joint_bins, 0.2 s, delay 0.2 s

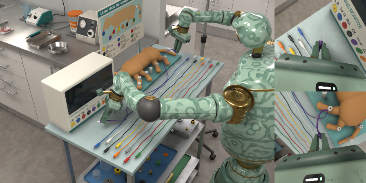R joints 110 49 -96 87 -113 98 -66, 574 -284 140, 17 12 -98, 95 -29 13, 11. L joints 106 45 -108 87 -145 99 -122, 603 370 68, 28 42 -86, 70 -71 -11, 11. Torso joints 312. Base. Camera -141 1184 1003, 46 -67 -58, -83 -55 -2

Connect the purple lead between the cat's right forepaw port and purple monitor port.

111 131 146 142 138 99 158 0 129 130 128 132 132 118 110 0 128 128 128 128
